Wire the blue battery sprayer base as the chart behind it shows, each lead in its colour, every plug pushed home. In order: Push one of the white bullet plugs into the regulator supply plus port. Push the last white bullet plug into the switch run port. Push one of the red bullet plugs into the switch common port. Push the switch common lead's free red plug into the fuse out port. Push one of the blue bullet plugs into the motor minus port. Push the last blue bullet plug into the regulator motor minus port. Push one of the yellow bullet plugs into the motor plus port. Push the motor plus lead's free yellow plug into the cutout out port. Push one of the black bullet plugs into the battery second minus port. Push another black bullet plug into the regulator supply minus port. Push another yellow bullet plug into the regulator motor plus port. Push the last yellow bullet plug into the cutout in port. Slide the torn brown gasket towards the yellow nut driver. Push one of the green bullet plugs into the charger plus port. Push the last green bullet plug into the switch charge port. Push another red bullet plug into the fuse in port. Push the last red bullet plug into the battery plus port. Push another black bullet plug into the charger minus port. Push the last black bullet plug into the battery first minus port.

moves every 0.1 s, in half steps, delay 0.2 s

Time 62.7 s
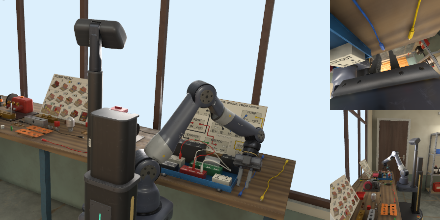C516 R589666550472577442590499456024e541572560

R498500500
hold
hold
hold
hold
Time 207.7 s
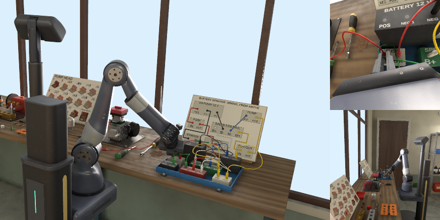C516 R519660615513570570598500482010e454558571

hold
hold
R498490491496500501500
R494478480491500502500
R491456467479500503500
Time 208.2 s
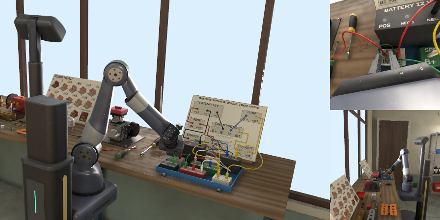C516 R519660615513570570598500482024e454558571

R490436456464498506500
R488418454450498511500
R490404455441500513500
R485392466449506508500
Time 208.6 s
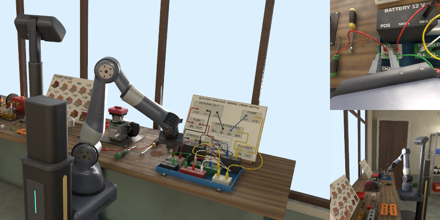C516 R517651609510581558598500483024e443555571

R474390479467512502500
R447418508493528504500
R417456538514544510500
R402486557524550518500
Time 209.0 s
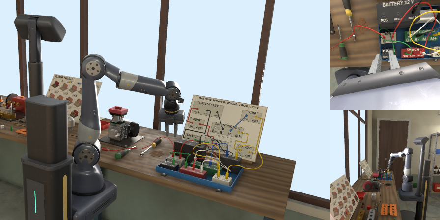C516 R513628601507596525598498478024e429553571

R402504565527548527500
R404518566523546534500
R402526565519546541500
R401532561516544547500
